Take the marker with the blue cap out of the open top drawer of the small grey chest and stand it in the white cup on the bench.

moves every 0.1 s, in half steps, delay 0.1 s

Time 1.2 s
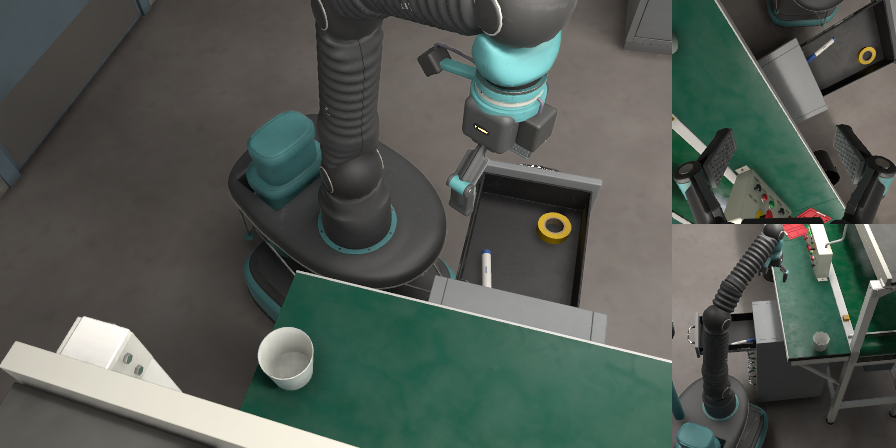C555 R530635358500600500570500571096e492625432

hold
R502514503500498500500
R505534511500494500500
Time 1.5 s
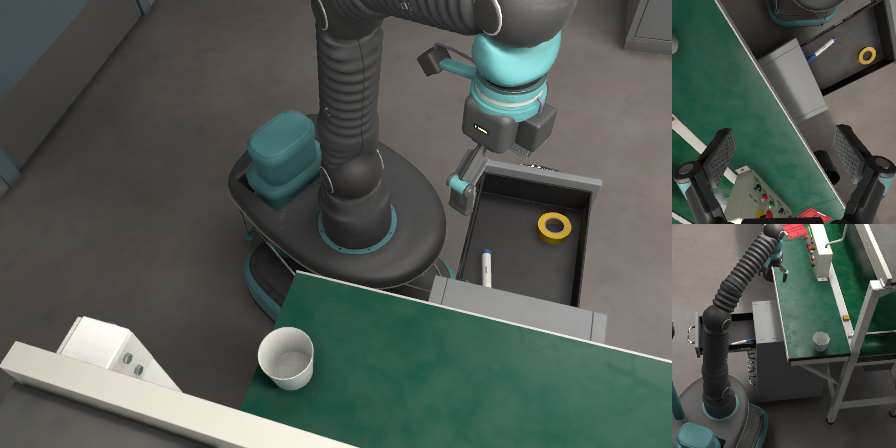C555 R530636358500600500570500571096e491625433

R510552518501484502500
R512562521499474503494
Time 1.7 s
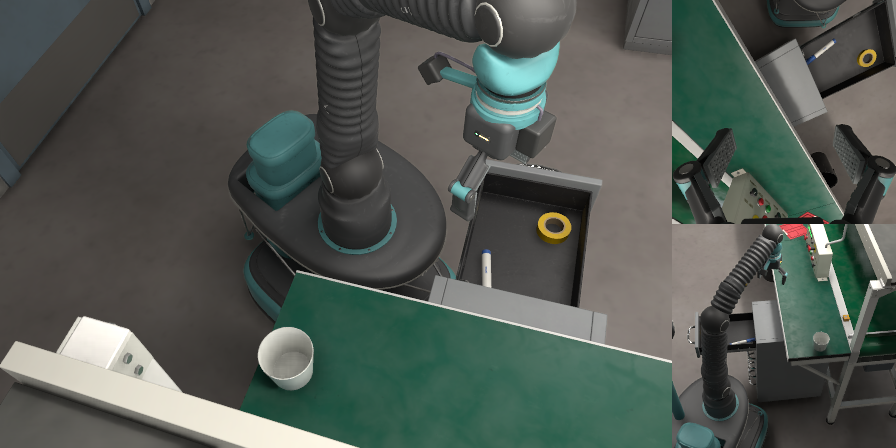C555 R531640359500600500568500573096e491625435

R512562521499466503500
R510554522499462503487
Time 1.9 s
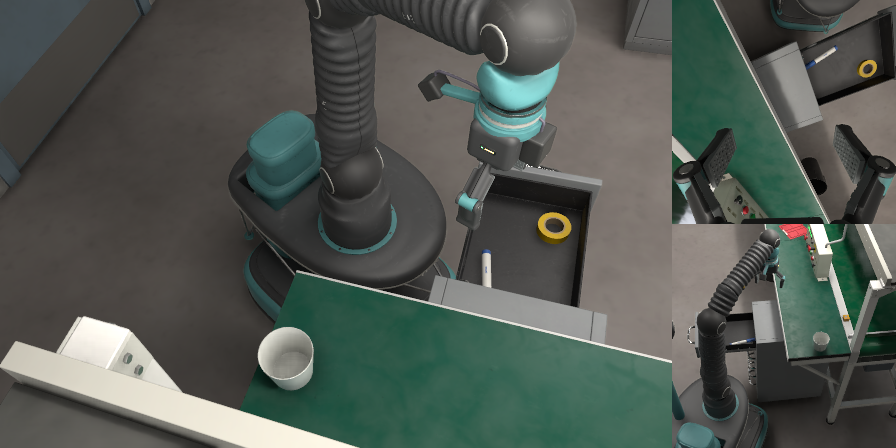C555 R532647362499600500560501580096e489625438

R510550518501462504500
R510550518501462504482
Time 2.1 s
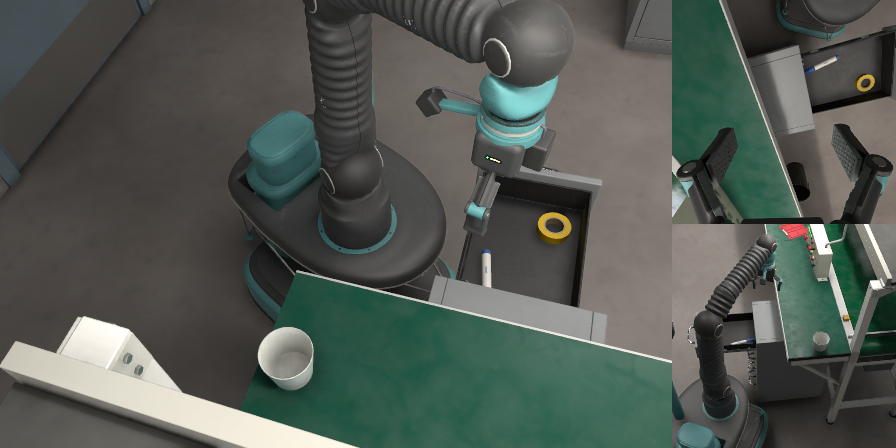C555 R533654364497600500545502589083e487624443

R510548518501462504500
R511548519499462503492
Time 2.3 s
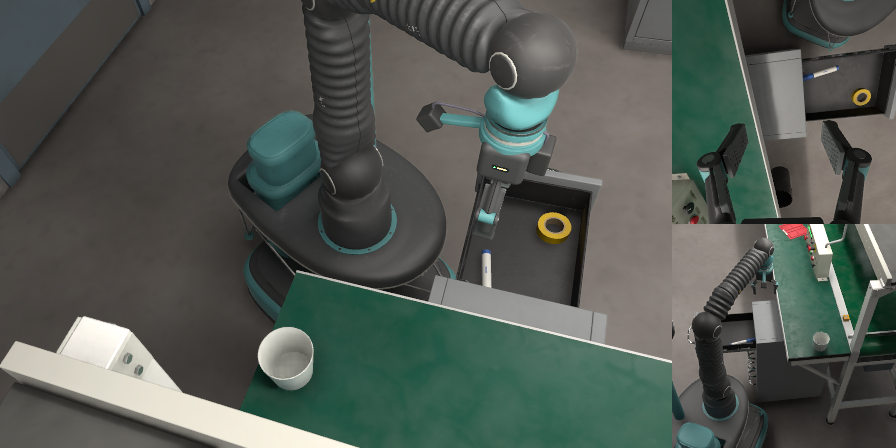C555 R534659366495600499532502595076e486624445

R512548518499462503500
R511546519499462503493
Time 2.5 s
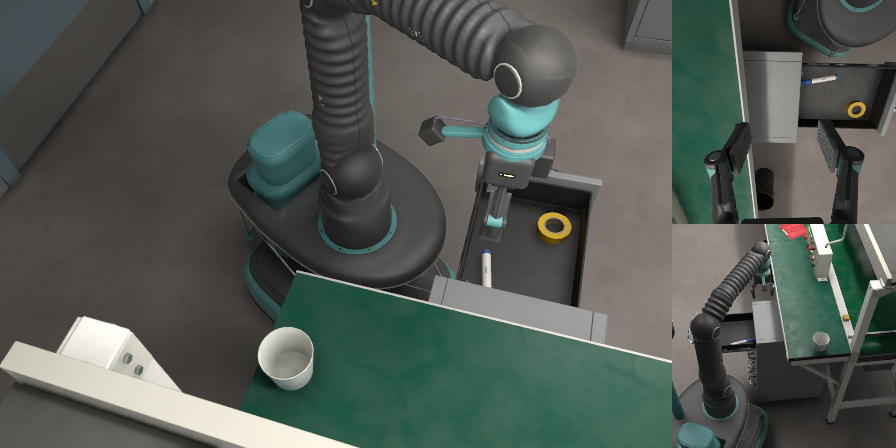C555 R536664368494600498518503598068e484624446

R511548517501462504500
R512548518501460504492
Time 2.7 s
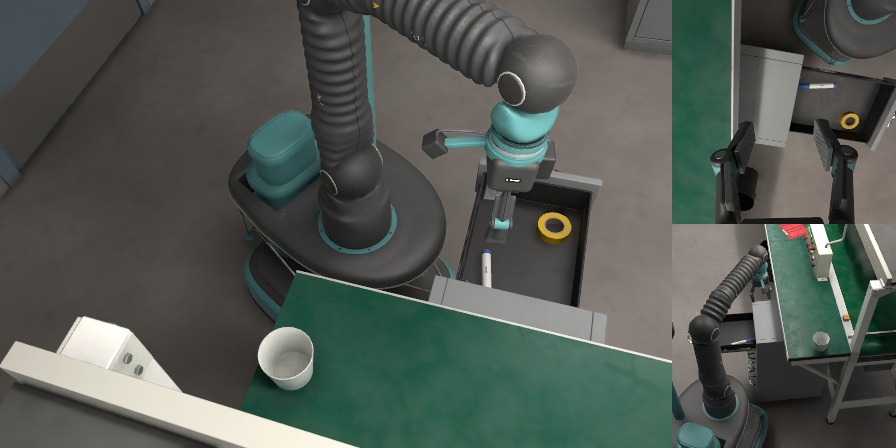C555 R537669370493600498504503600062e483624448

R512548518501460504500
R511546519499462503492
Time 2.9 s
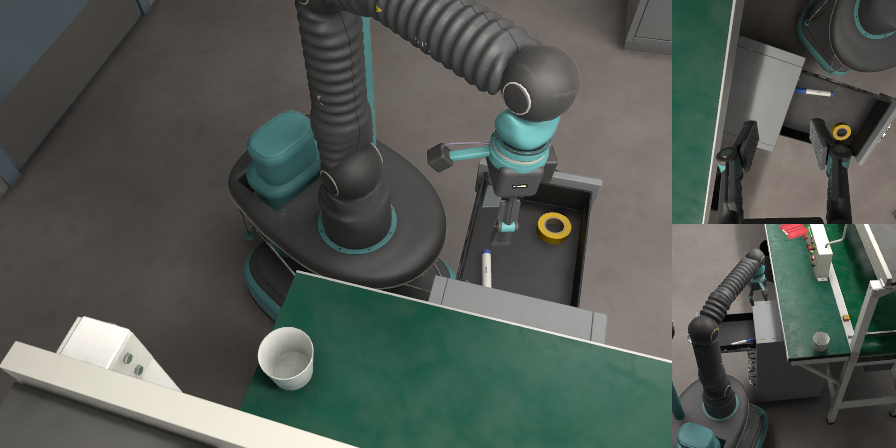C555 R538673371492600497493503600054e483624448

R511548519499462503500
R511548519501462504494
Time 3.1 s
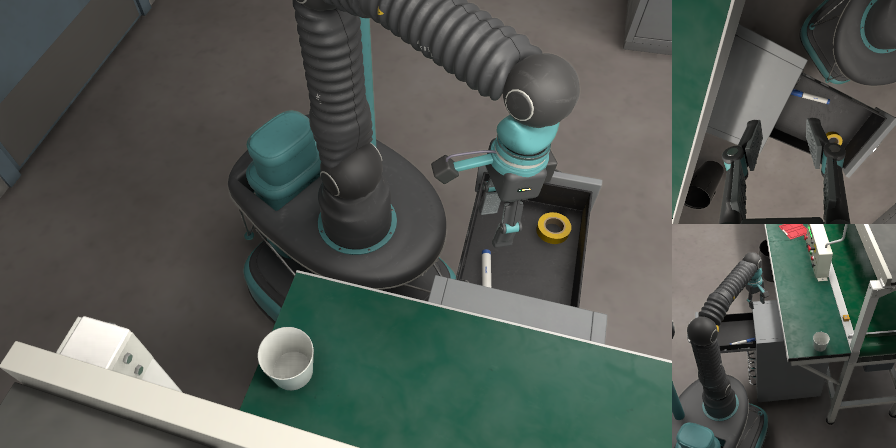C555 R539679374491599495476502597047e481624450

R512548518501462504500
R512548518499462503497
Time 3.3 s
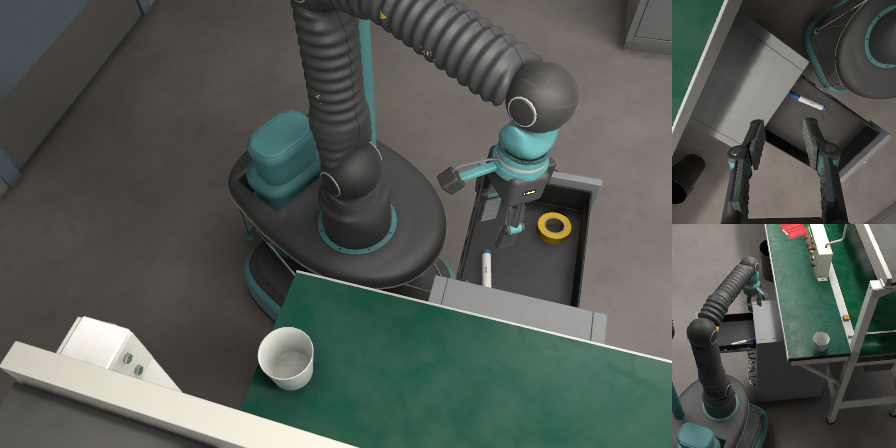C555 R541685376490599494462502593041e481624450

R511548519499462503500
R510548518501462504500
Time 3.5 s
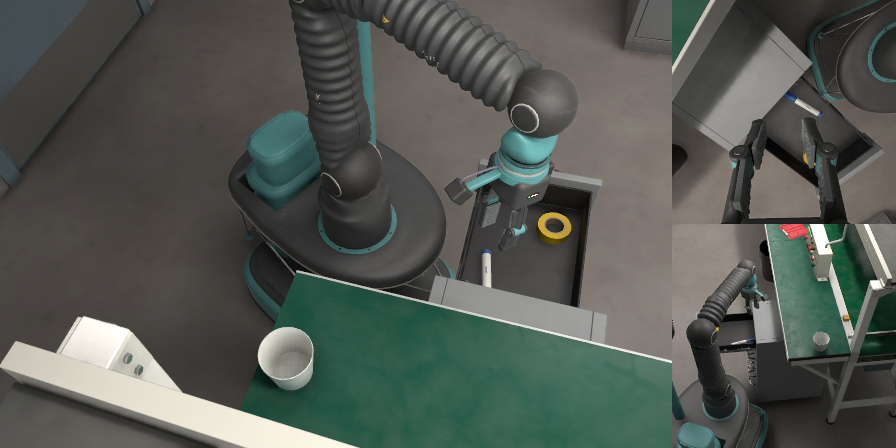C555 R542690378489599492450501587038e480624450

R511548517501462504500
R511548517499462503500
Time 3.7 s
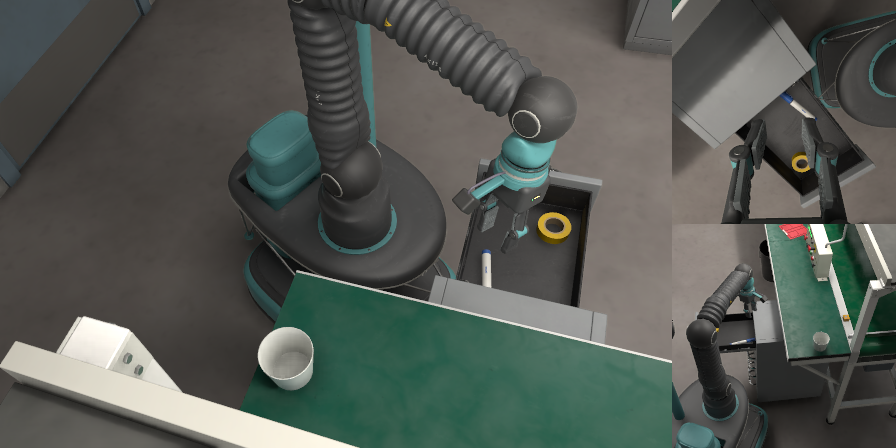C555 R543695380489599491438500579038e480624450

R511548517501462502500
R510548518502462503500
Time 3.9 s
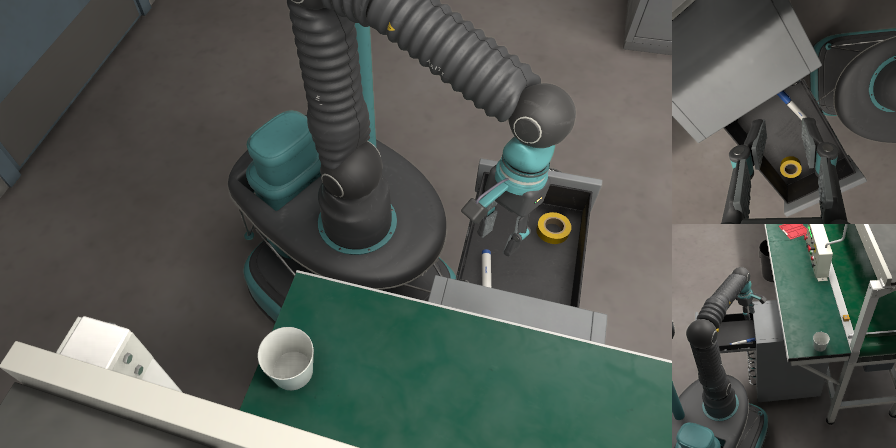C555 R544700381489599490428499569038e479625450

R510550515501460504500
R508550516499460503500
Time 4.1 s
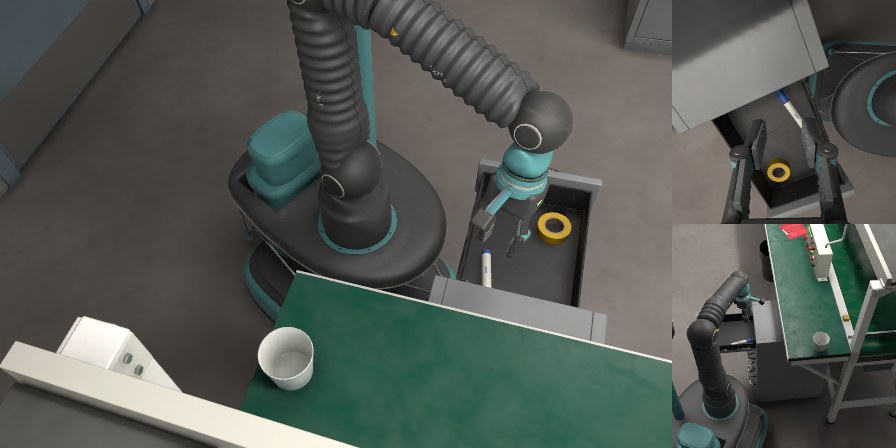C555 R545704383489599489421498561038e479624450

R507550514499462503500
R507550514501462504500
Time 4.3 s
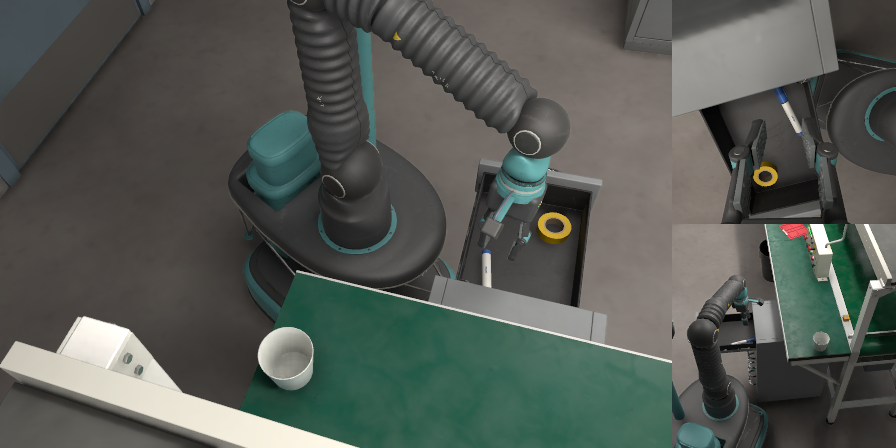C555 R546709384489599487413497549038e480624450

R508552512501462504500
R505556511499462503500
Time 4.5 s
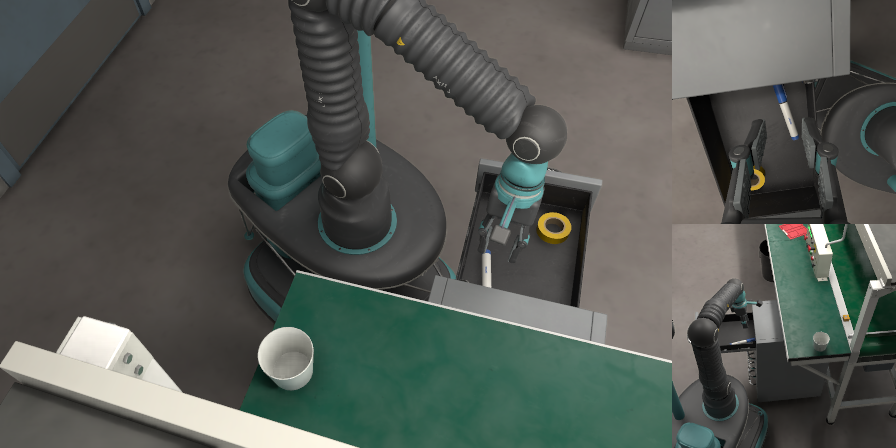C555 R547716386489598486406495533038e481624449

R503566508499466503500
R500576507501472502500
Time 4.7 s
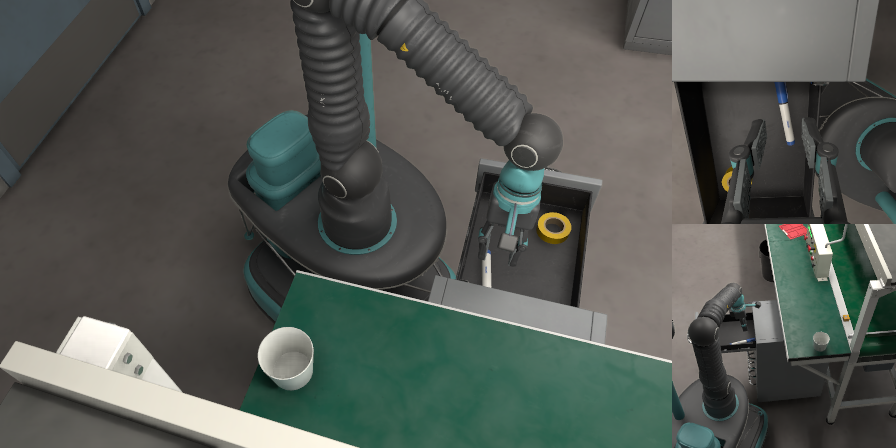C555 R547721387490598484403494523038e481624448

R498574504501482502500
R496558501500492500500
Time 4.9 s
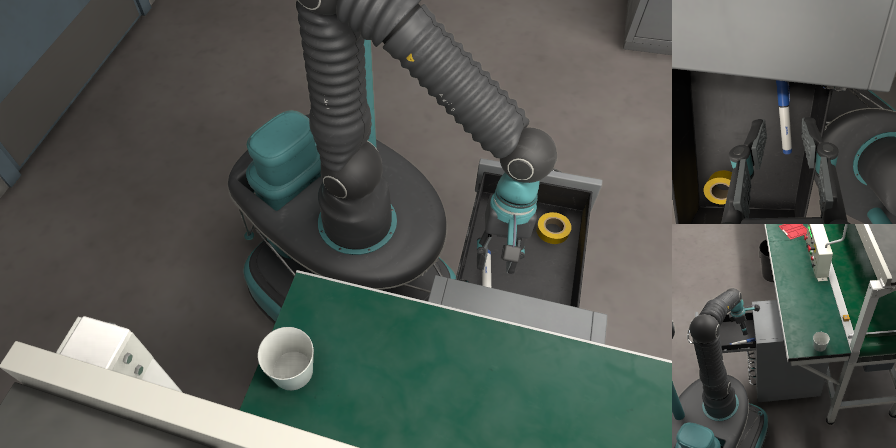C555 R547731387491598484401493513038e485624445

R496536498
R497514499
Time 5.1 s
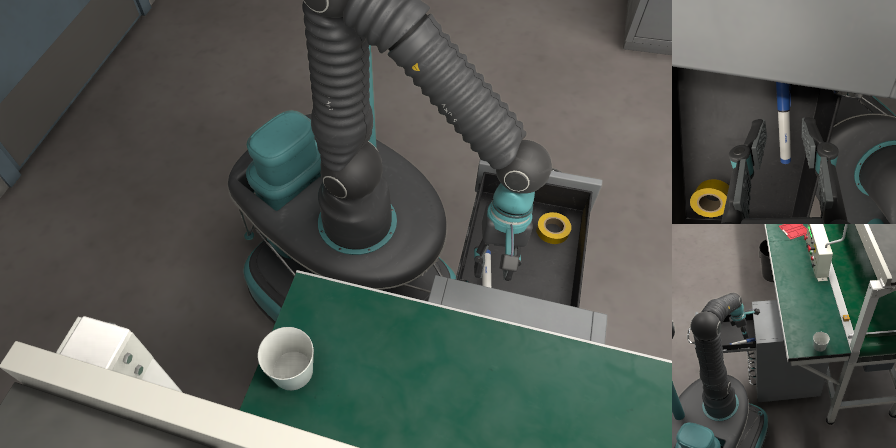C555 R547735387491598484401493512038e486624444

hold
hold
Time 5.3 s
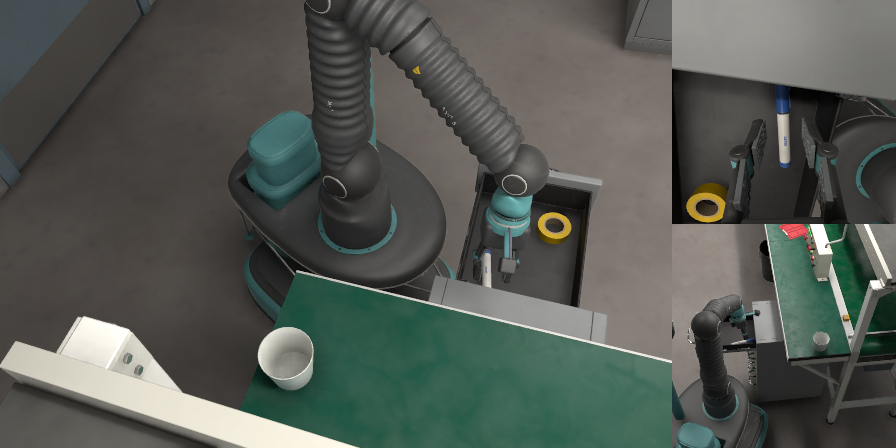C555 R546736387491598484401493512038e487624444

hold
R501516497
R499532496
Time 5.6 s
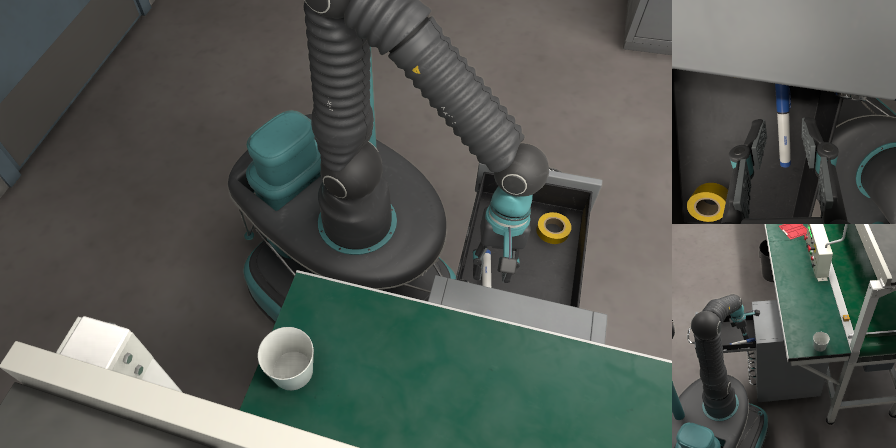C555 R546737387491598484401493513038e488624443

R498540497
R497538499
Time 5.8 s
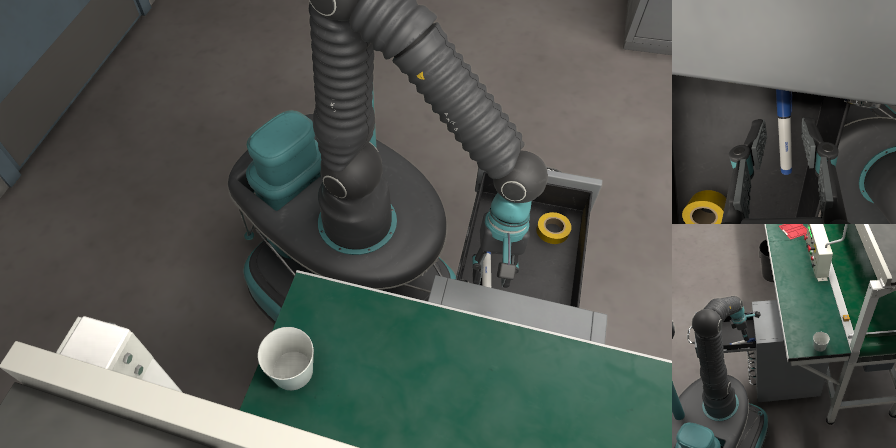C555 R546740387491598484401493513038e489624442

R497536499
R497530499
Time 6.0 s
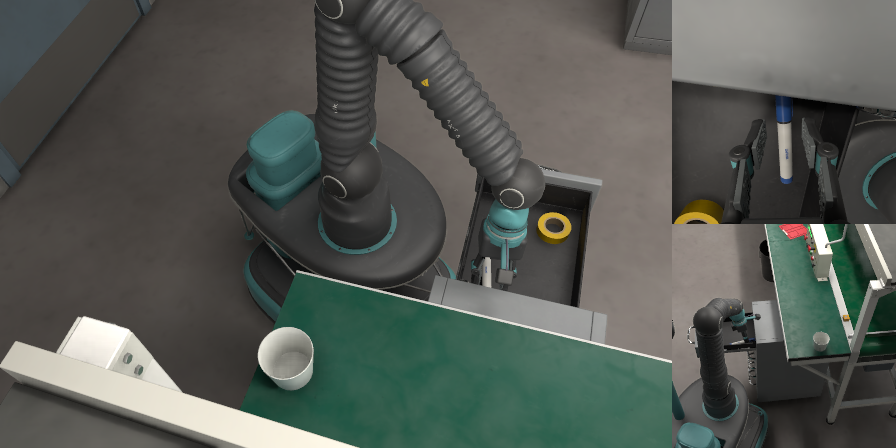C555 R546745387491598484401493513038e492625440

R497522499
R499516498
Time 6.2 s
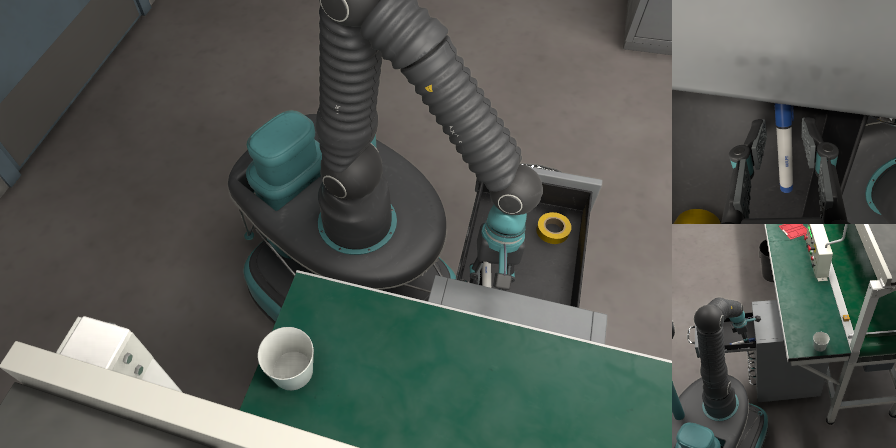C555 R546747387491598484401493513038e494625439

hold
R500504500
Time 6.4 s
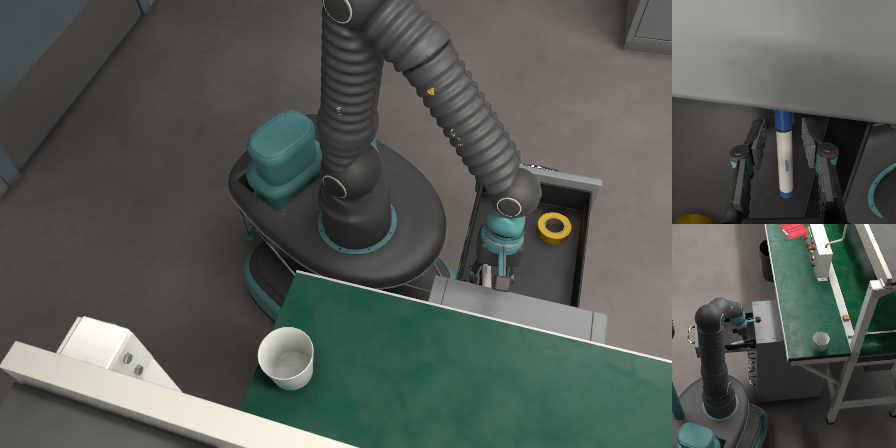C555 R546749386491598484401493513038e495625438

R500500500
R500500500500500500462
hold
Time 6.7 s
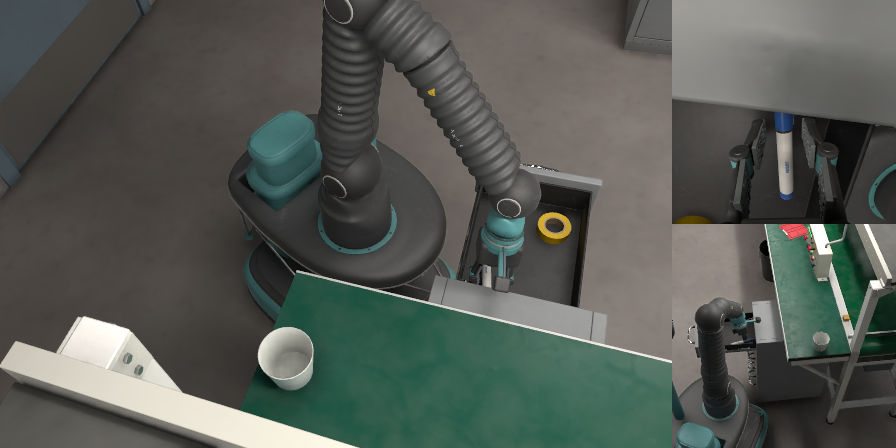C555 R546749387491598484401493513038e495625438

hold
hold
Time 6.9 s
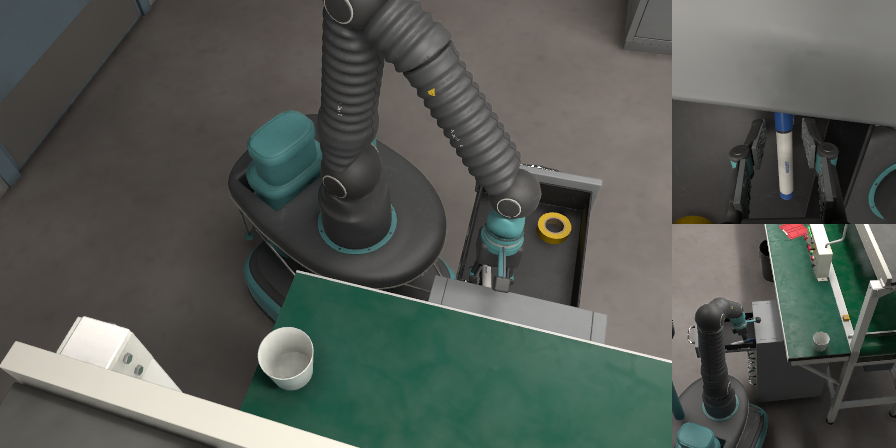C555 R546749387491598484401493513035e495625438

hold
hold
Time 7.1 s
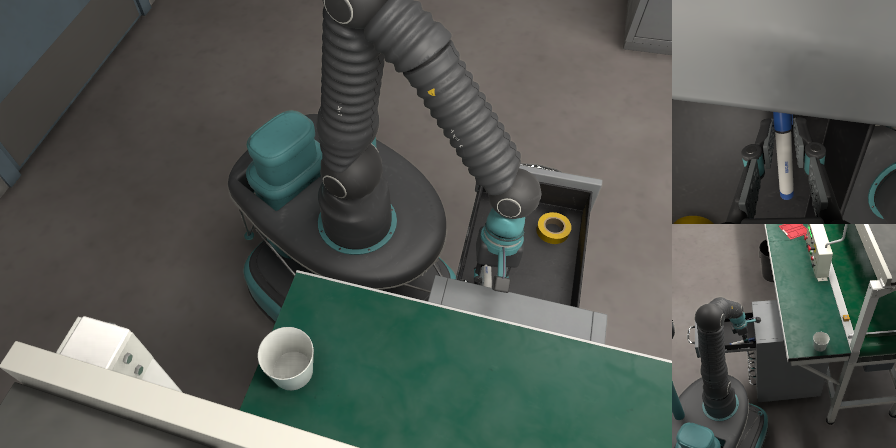C555 R546749387491598484401493513019e495625438

hold
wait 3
R501486504
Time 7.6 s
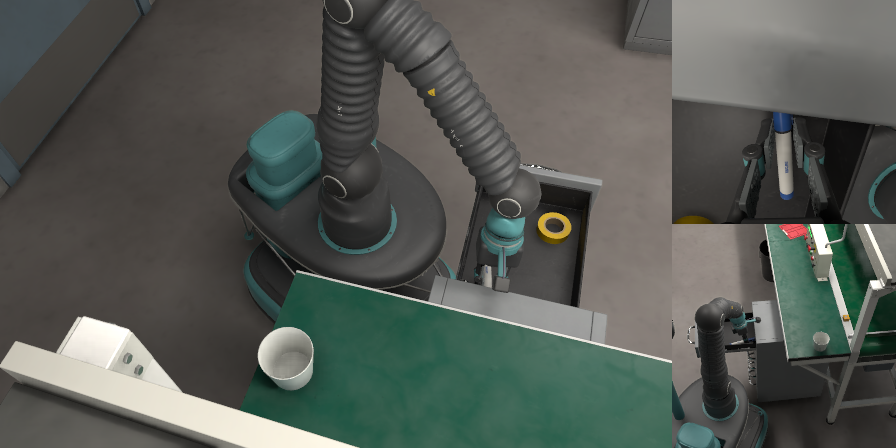C555 R546749387491598484401493513019e495625438

R501468509
R501450519498500501500
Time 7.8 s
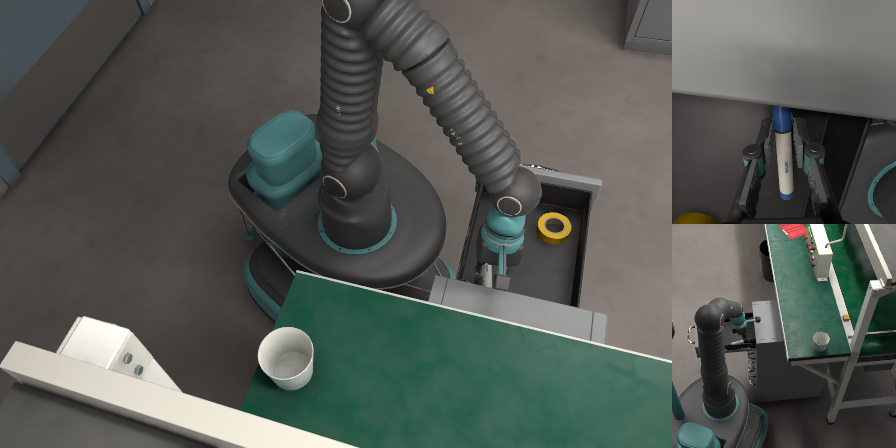C555 R546747387491598484401493513019e494625439

R502438528497502502500
R496420527493504505500
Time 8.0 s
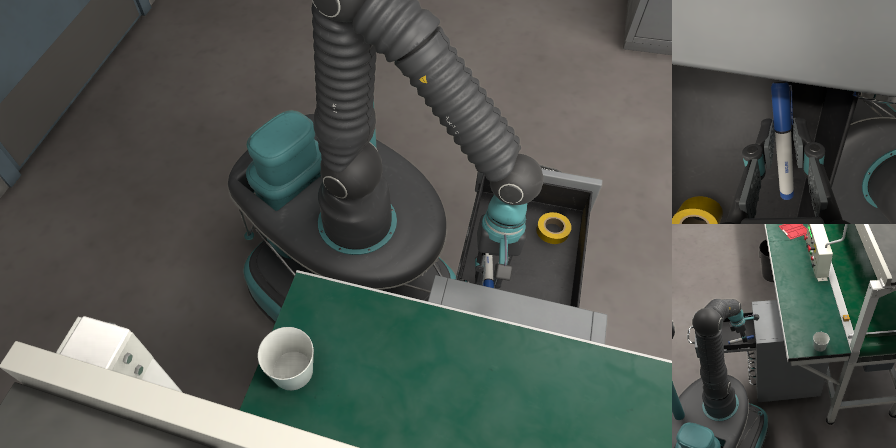C555 R546739390490598482401493513019e487624444

R485408517488506508500
R471402500479510512500
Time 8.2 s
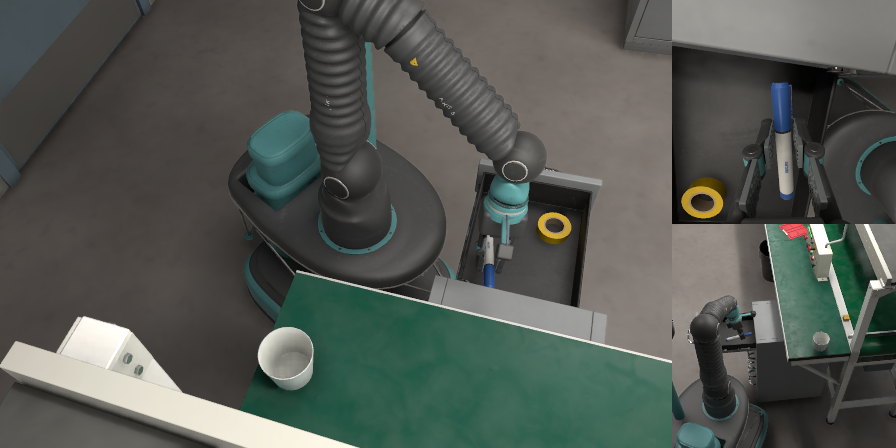C555 R545732392489597480401492515019e484624446

R461404485474514515500
R455408473471516517500
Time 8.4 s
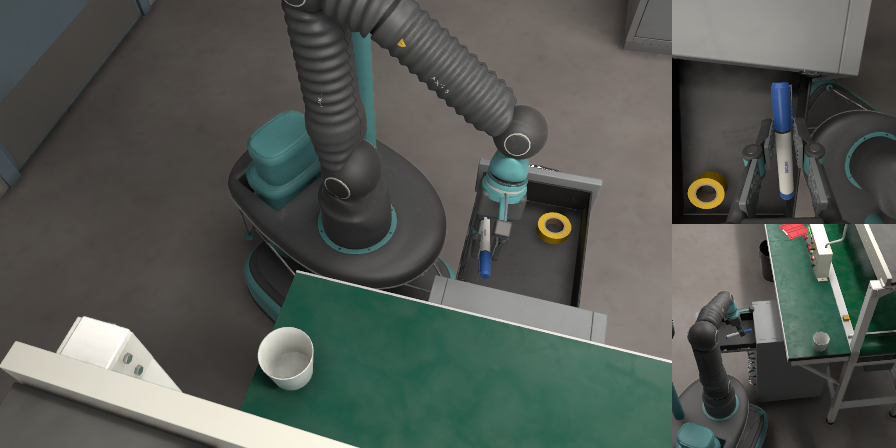C555 R542722392484595472402489519019e477625450

R450412466471516517500
R450414462469516519500
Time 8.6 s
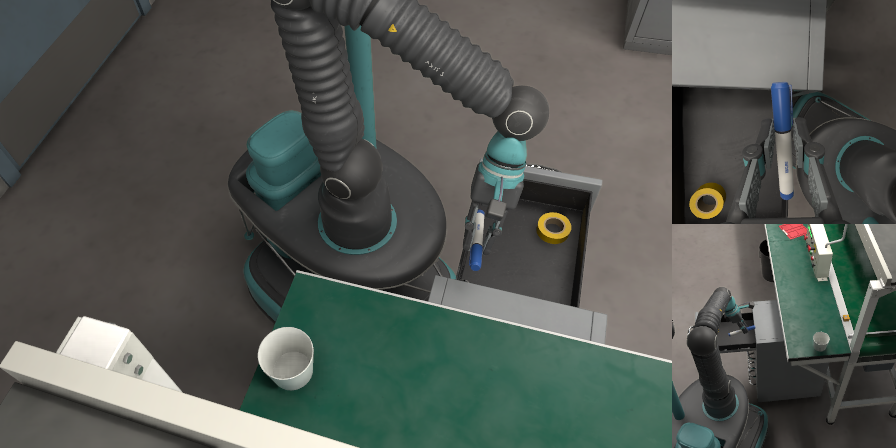C555 R537712389477590464404486526019e472625452

R447416458469516519500
R447420454469516519500
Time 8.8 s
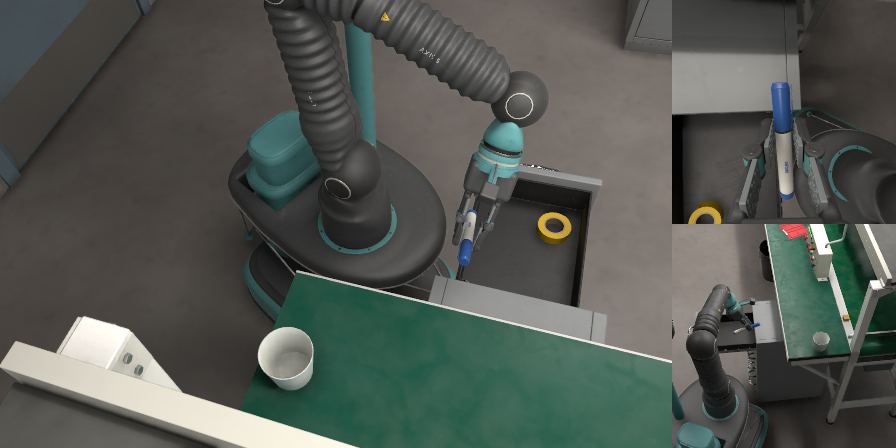C555 R532703385469585456407483533019e469626454

R444420453469516519500
R444422453469516519500
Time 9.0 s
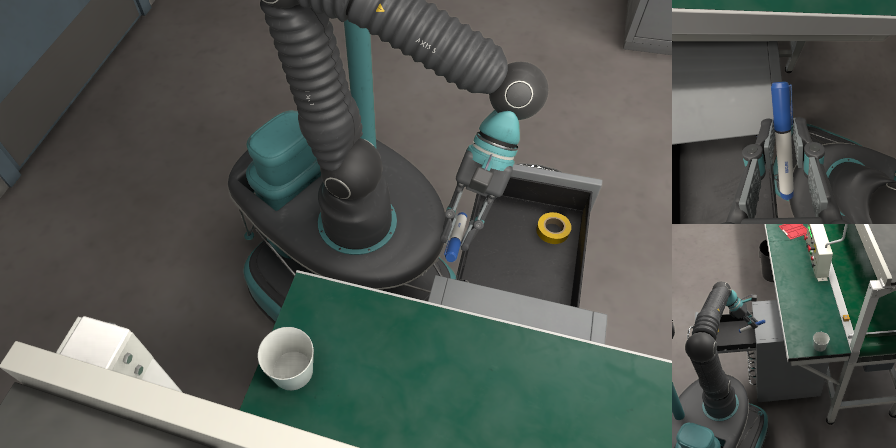C555 R525693379460576448411482542019e466626456

R443424452469516519500
R442426447469516519500
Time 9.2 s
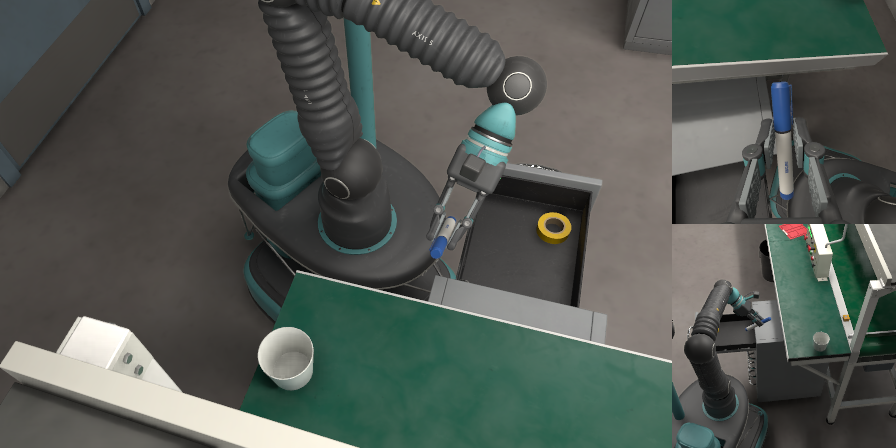C555 R520687375455569444414481547019e466627457

R441428446468516517500
R438430445468514517500
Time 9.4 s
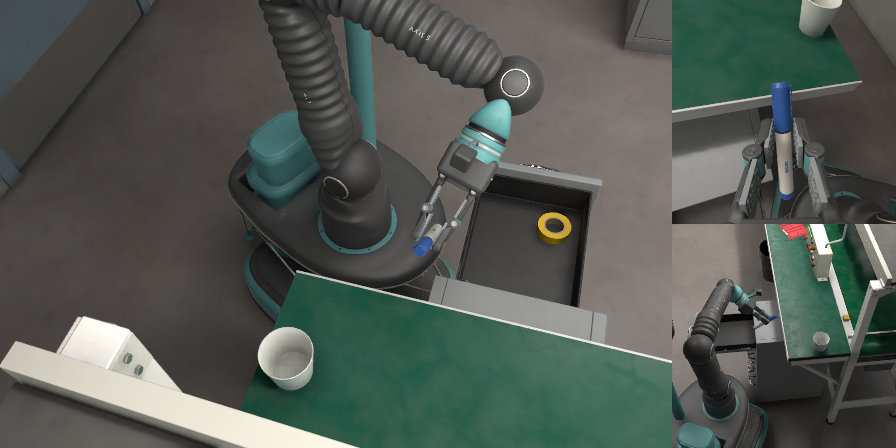C555 R514679370447560440418482554019e466627458

R437432446469514519500
R436436442469516519500
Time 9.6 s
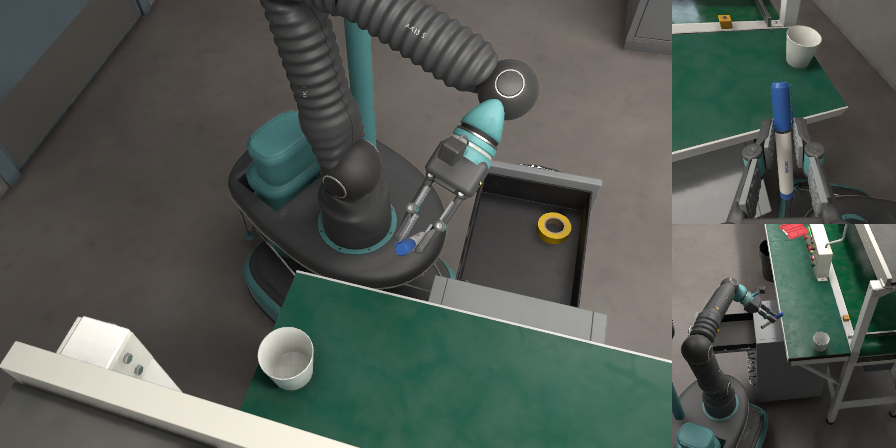C555 R508672364441551437422483560019e466627459

R435440440469516519500
R431446438469514519500
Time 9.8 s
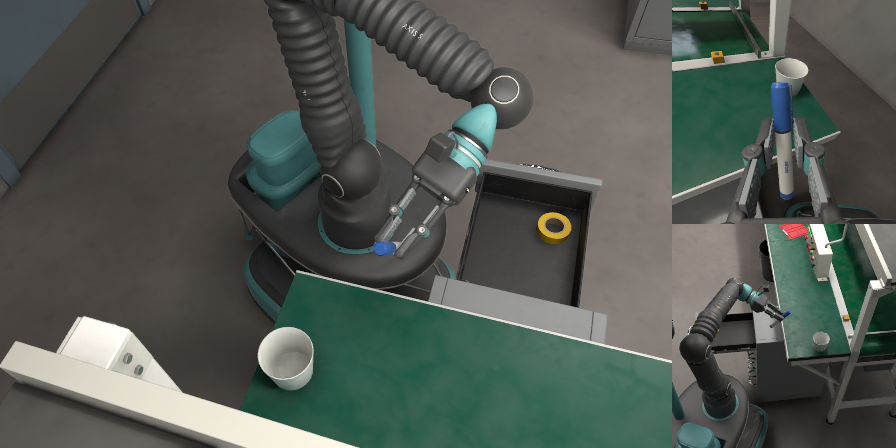C555 R501665358435540436426486566019e468627460

R430450436469514519500
R429458435469516519500
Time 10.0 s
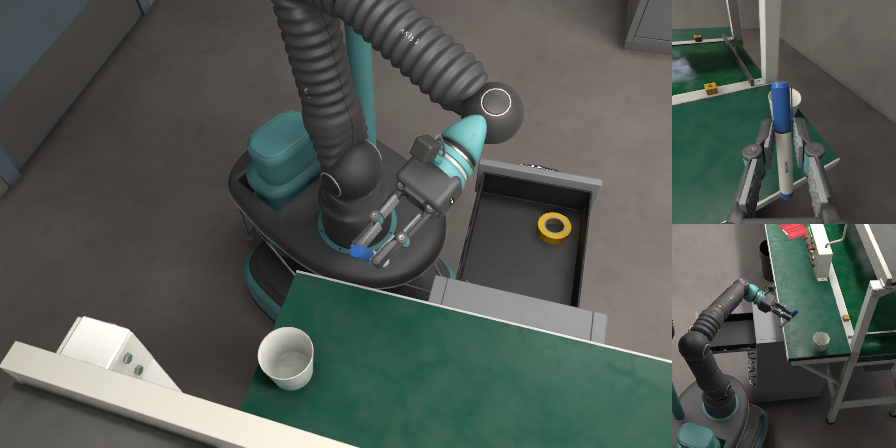C555 R492658351428526436432490573019e472626460

R428464433469516519500
R425472433472512516500
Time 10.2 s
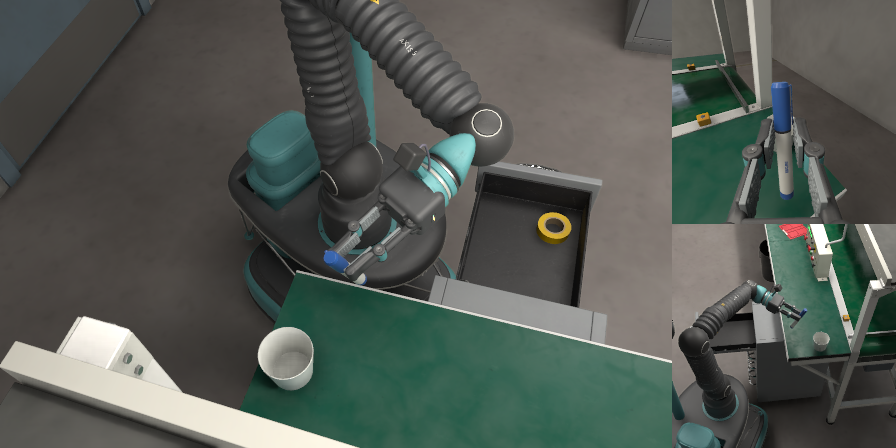C555 R486655346424518438436493576019e474626459

R425480433476510514500
R431490438483508511500
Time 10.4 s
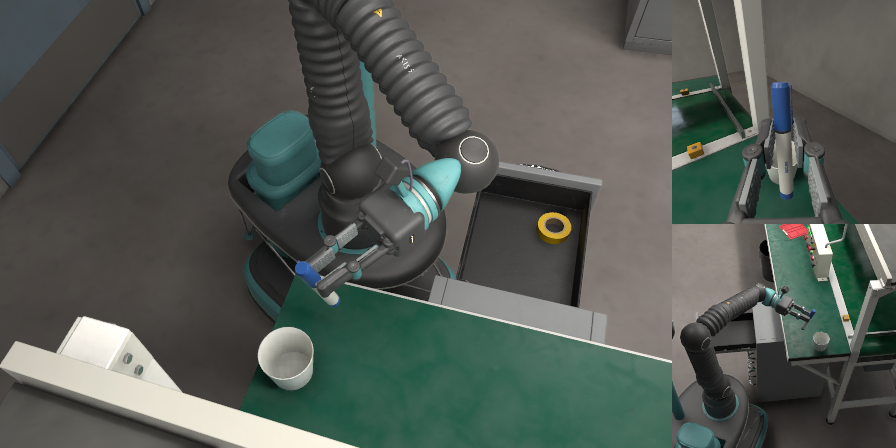C555 R478652339420508440440497580019e478625456

R441502446490504507500
R456510460495502503500
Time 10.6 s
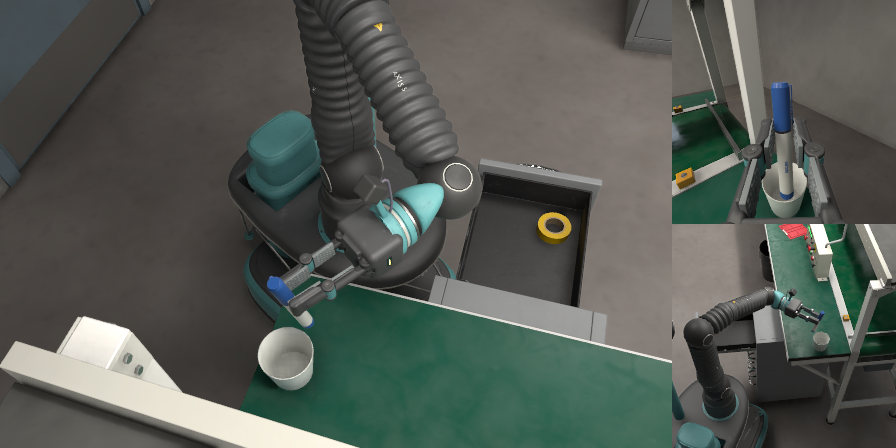C555 R470652331418501442442500582019e483624451

R468514471
R483510485
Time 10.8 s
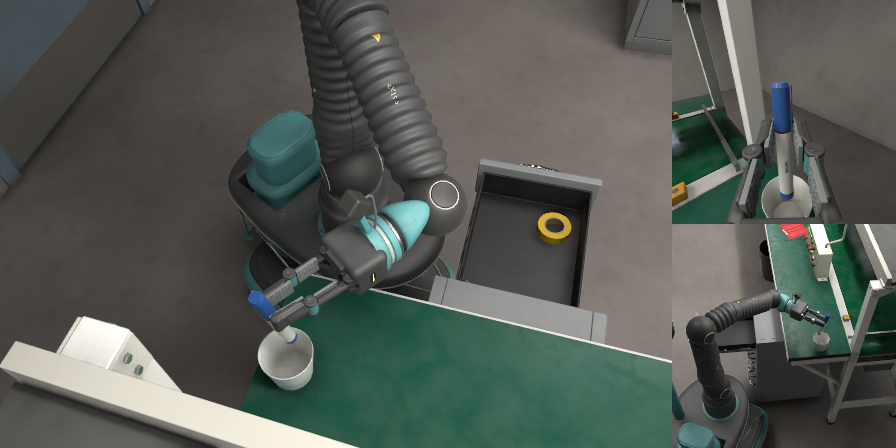C555 R467652329418500443443501582019e483624450

R494504495
hold
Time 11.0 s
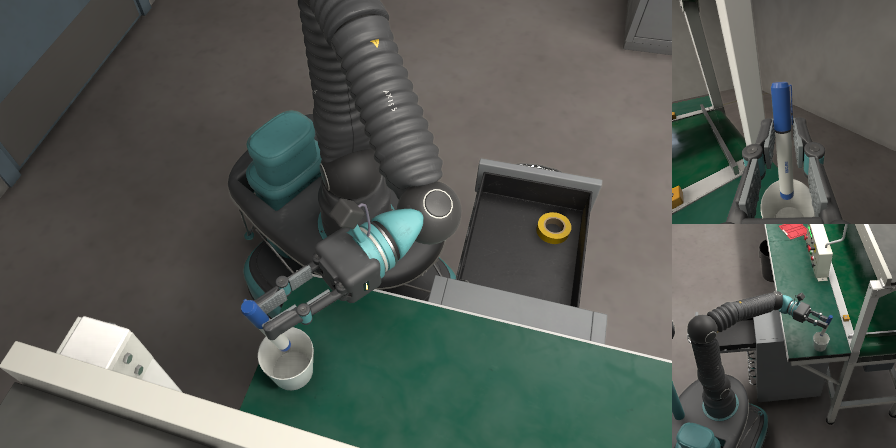C555 R466653328418500442442500582019e484624448

hold
R496520498
R493540497499500498500
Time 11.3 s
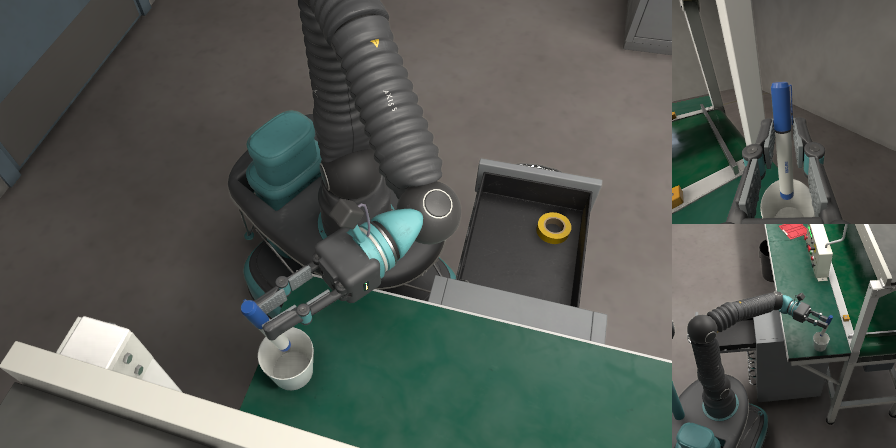C555 R466655328418500442442500582019e484624448

R492552496
R492550496
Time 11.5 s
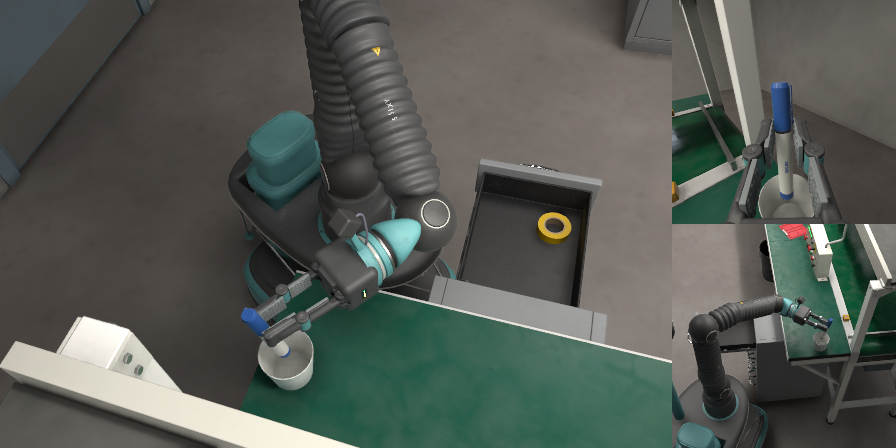C555 R465658327418500442442501582019e484624447

R494548495
R495542496
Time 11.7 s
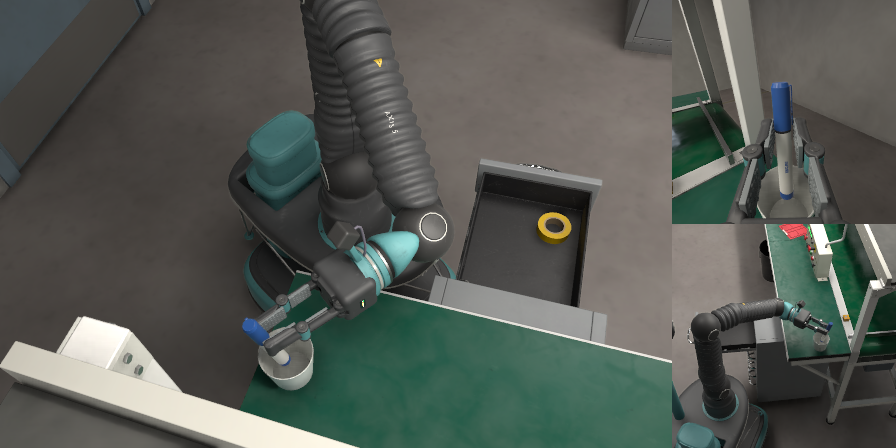C555 R464664327418500442442501582019e485624445

R495534496
R493528497
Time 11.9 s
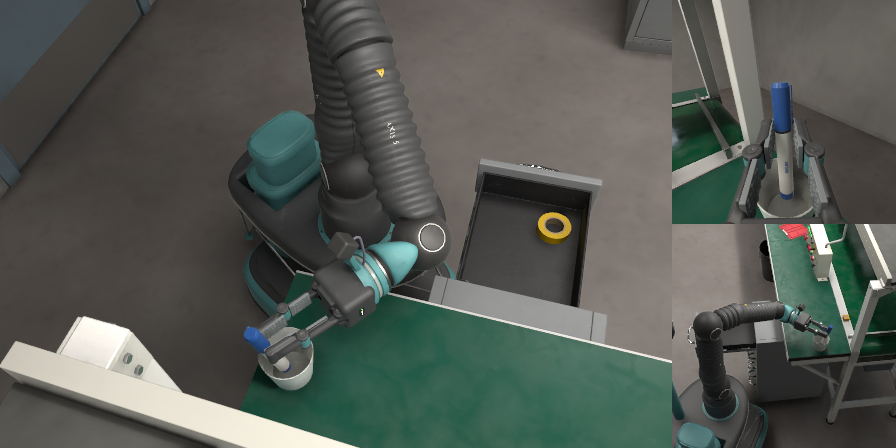C555 R464668326418500442442501582019e486624443

R496520498
R499514498
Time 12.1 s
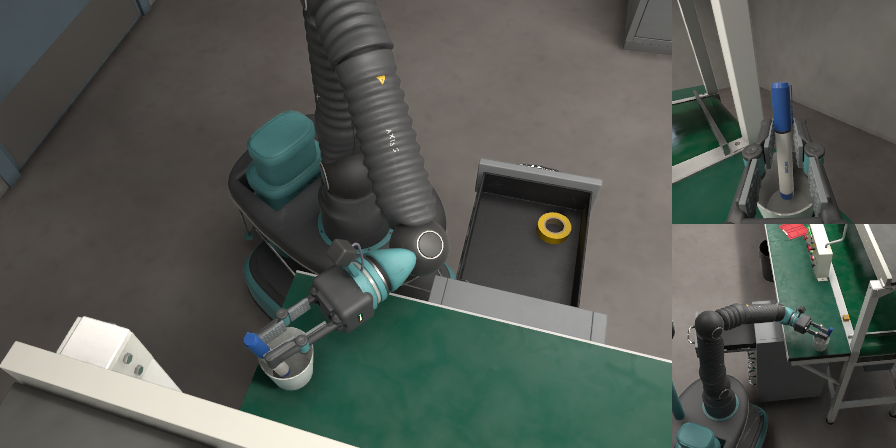C555 R463671326418500442442501582019e486624441

R499508498
hold
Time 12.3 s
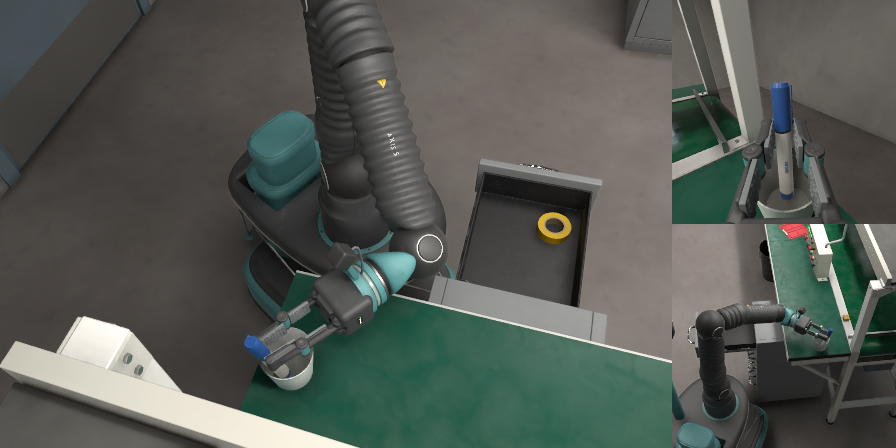C555 R463672326418500442442501582019e487624440

hold
hold
R500500500500500500517
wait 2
